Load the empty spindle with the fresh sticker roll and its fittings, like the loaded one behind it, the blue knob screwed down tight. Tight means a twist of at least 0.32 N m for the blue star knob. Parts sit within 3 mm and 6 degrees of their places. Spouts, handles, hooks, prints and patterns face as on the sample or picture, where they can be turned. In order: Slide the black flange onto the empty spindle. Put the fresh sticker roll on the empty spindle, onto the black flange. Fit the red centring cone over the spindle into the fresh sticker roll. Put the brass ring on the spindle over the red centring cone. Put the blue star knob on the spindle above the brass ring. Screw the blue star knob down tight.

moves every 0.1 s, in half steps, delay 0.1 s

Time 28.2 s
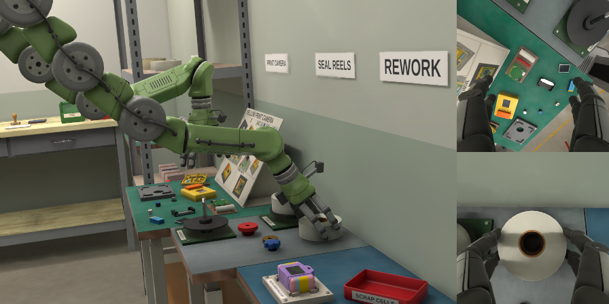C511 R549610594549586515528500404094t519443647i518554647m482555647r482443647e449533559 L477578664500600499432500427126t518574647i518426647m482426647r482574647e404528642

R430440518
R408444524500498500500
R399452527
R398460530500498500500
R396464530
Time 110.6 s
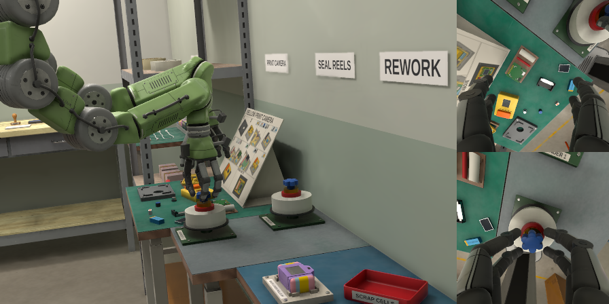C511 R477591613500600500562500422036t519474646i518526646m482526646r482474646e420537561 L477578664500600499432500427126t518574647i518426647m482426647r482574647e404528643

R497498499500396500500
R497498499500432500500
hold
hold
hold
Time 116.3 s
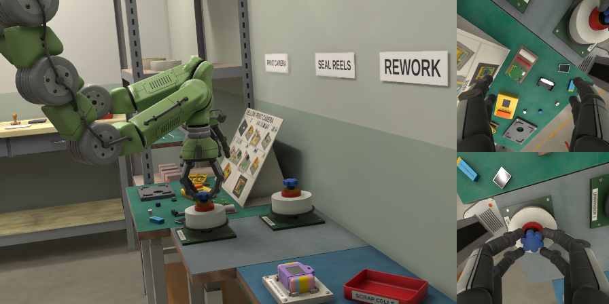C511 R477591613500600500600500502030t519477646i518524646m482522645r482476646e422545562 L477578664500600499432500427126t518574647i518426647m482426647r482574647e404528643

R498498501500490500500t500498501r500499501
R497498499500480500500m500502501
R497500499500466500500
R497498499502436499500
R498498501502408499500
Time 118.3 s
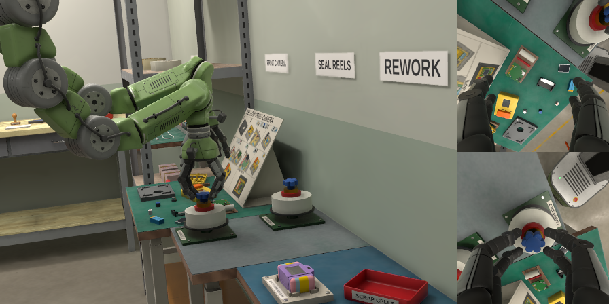C511 R477591613500600500400500501035t519475647i518526646m482526647r482474647e421541561 L477578664500600499432500427126t518574647i518426647m482426647r482574647e404528643

R497498499499390498500
R497498499500390500500
R498500501500390500500e503498501
R500498500502388499500
R499498498502388499500
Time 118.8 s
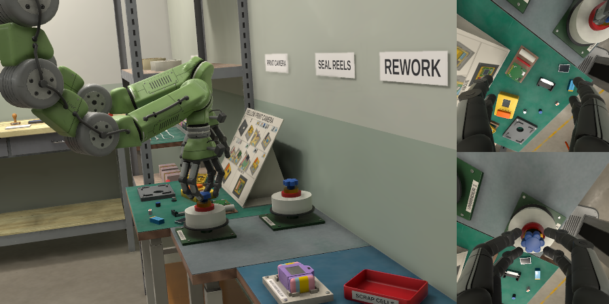C511 R477591613500600500435500424035t519475647i518526646m482526647r482474647e421540561 L477578664500600499432500427126t518574647i518426647m482426647r482574647e404528643

R497498499500390500500
R496500500500390500500
R497498499500390500500
R499498498502390499500
R500498500502390499500
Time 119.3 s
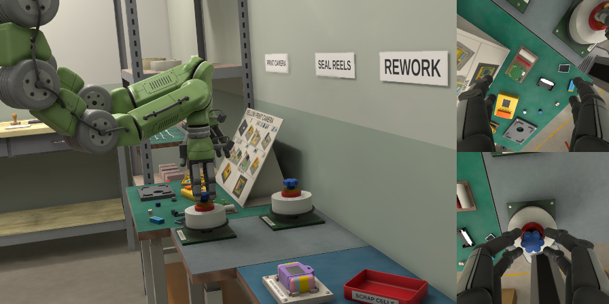C511 R477591613500600500528500404035t519475647i518526646m482526647r482474647e421538561 L477578664500600499432500427126t518574647i518426647m482426647r482574647e404528643

R497500499500390500500
R497498499500388500500
R497498499500396500500
R497498499502434499500
R497500499500474500500
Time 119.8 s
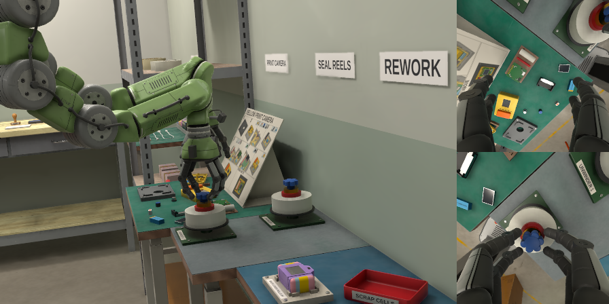C511 R477591613500600500595500468035t519475647i518526646m482526647r482474647e420535561 L477578664500600499432500427126t518574647i518426647m482426647r482574647e404528643

R498498501500496500500
R498498501
Rt500503500i500498501m500497500r500503500
R497498499500502500500t500509500i500493501m500491500r500509500
R497498499500506500500t500505500i500489500m500489500r500510500
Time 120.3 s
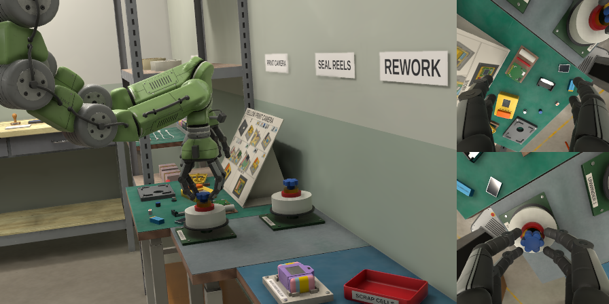C511 R477591613500600500598500480032t519477647i518525647m482524647r482476647e420535561 L477578664500600499432500427126t518574647i518426647m482426647r482574647e404528643

R497498499500506500500t500505500i500494500m500495500r500505500
R498498501500506500500t499500500i500494500m500496500r500501500
R498498501500508500500t500507498i500492497m500492497r500509497
R500500500499512498500t500513495i500484493m500483493r500518493
R497500499499522498500t500518493i500478490m500477489r500524489
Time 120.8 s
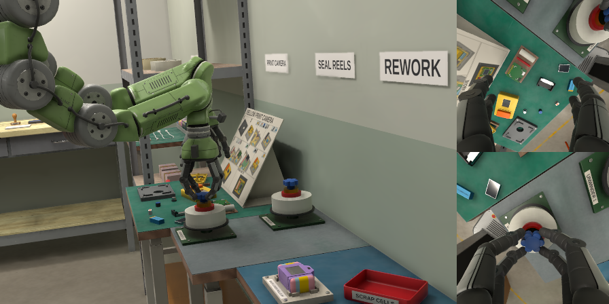C511 R477591613499600500596501474019t519482647i518517647m482517647r482482647e420535561 L477578664500600499432500427126t518574647i518426647m482426647r482574647e404528643

R497498499500532500500t500512495i500486494m500485493r500516493
R500498500500538500500m500485494
R500498500500538500500r500515494
R499496498501536497500i500485493m500484493r500517493
R499498498502538499500t499513495i500482493m500481492r500519492
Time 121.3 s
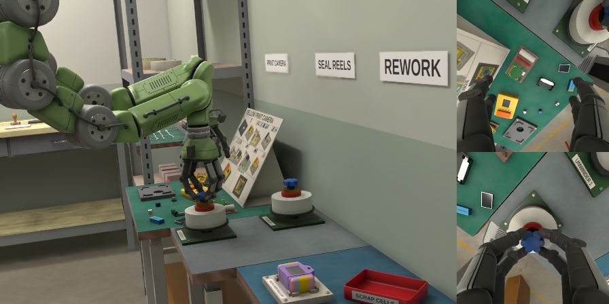C511 R477591613499600500587500450018t519483646i518517646m482516646r482483646e421536561 L477578664500600499432500427126t518574647i518426647m482426647r482574647e404528643

R500498500500538500500t499511496i500485494m500484494r500517494
R500496500500542500500t500513495i500483493m500482492r500519492
R500496500499566498500t500515494i500480492m500480491r500521491
R500498500500592500500i500479491m500478490r500522490
R500498500500608500500
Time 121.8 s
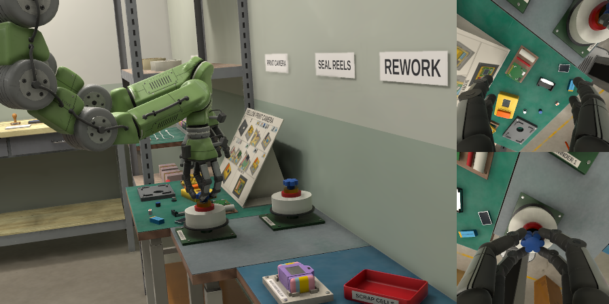C511 R477591613500600500553500415017t519483646i518517646m482516646r482483646e420538561 L477578664500600499432500427126t518574647i518426647m482426647r482574647e404528643

R500498500500610500500
R500496500497612499500
R500496500498612501500
R500498500500612500500
R499496498500612500500
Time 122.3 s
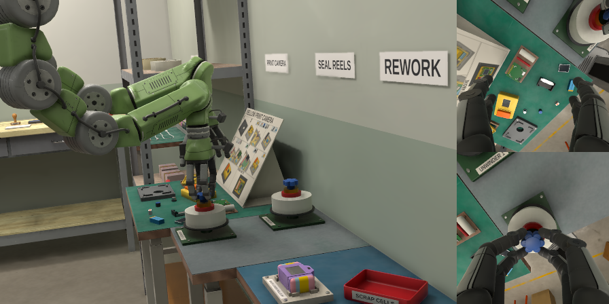C511 R477591613500600500468500405017t519484646i518517646m482516646r482484646e421539561 L477578664500600499432500427126t518574647i518426647m482426647r482574647e404528643

R499496498499612498500
R499498498500612500500
R499496498500610500500
R499496498500612500500
R499498498500612500500
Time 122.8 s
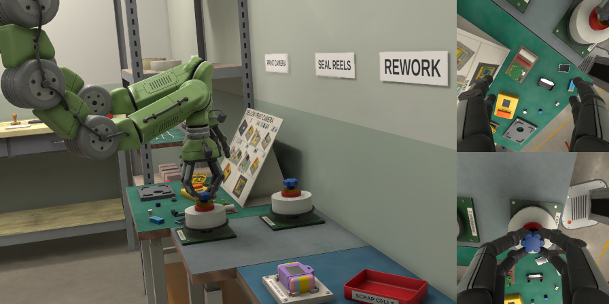C511 R477591614500600501403500474017t519484646i518517646m482516646r482484646e421542561 L477578664500600499432500427126t518574647i518426647m482426647r482574647e404529643

R499498498500612500500
R499498498500610500500
R499498498498610501500
R499498498500610500500
R499498498500612500500
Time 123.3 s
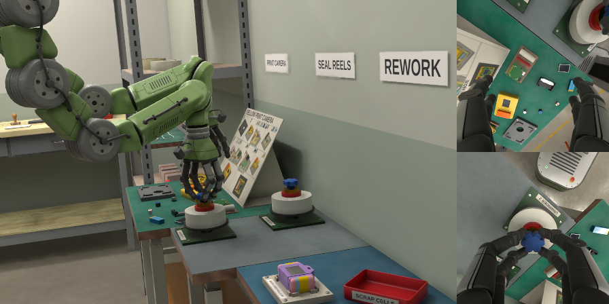C511 R477592614500600500432500573017t519484646i518517646m482516646r482484646e421543562 L477578664500600499432500427126t518574647i518426647m482426647r482574647e404529643

R499496498500612500500
R499496498500612500500
R499498498500610500500
R499498498500610500500
R499496498500612500500
